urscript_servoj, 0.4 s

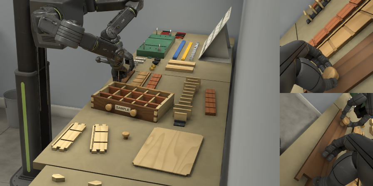R joints 98 51 -122 122 97 -34 -29, 380 -105 25, 0 -6 -100, 0 100 -6, 39, tips 13 14 104, 20 65 105, 5 65 105, -8 34 56, -18 33 50. L joints 101 26 -125 137 39 -80 123, 381 63 39, 0 0 -100, -100 1 0, 19, tips 13 -23 104, 18 -55 105, 4 -55 104, -8 -34 53, -18 -33 48. Torso joints 720. Base. Camera 883 -1865 720, -20 91 -38, 97 23 4
servoj([1.7039, 0.8826, -2.1281, 2.1291, 1.6884, -0.6003, -0.5056]) # right
rq_move(132) # right
set_thumb([0.013, 0.014, 0.104]) # right
set_index([0.020, 0.065, 0.105]) # right
set_middle([0.005, 0.065, 0.105]) # right
set_ring([-0.008, 0.034, 0.056]) # right
set_little([-0.018, 0.033, 0.050]) # right
servoj([1.7551, 0.4565, -2.1820, 2.3949, 0.6762, -1.3997, 2.1446]) # left
rq_move(196) # left
set_thumb([0.013, -0.023, 0.104]) # left
set_index([0.018, -0.055, 0.105]) # left
set_middle([0.004, -0.055, 0.104]) # left
set_ring([-0.008, -0.034, 0.053]) # left
set_little([-0.018, -0.033, 0.048]) # left
set_torso([0.720])
set_base([0.000, 0.000, 0.0000])

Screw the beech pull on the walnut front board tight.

servoj([1.7028, 0.8723, -2.1375, 2.1227, 1.6700, -0.6037, -0.4917]) # right
rq_move(128) # right
set_index([0.020, 0.067, 0.107]) # right
set_middle([0.005, 0.067, 0.106]) # right
set_ring([-0.009, 0.034, 0.055]) # right
servoj([1.8711, 0.6872, -2.3197, 2.3658, 0.5666, -0.7246, 1.3693]) # left
rq_move(243) # left
set_thumb([0.016, -0.054, 0.090]) # left
set_index([0.017, -0.038, 0.100]) # left
set_middle([0.005, -0.042, 0.099]) # left
set_ring([-0.008, -0.034, 0.049]) # left
set_little([-0.017, -0.034, 0.045]) # left
set_torso([0.718])
set_base([0.000, 0.000, 0.0002])
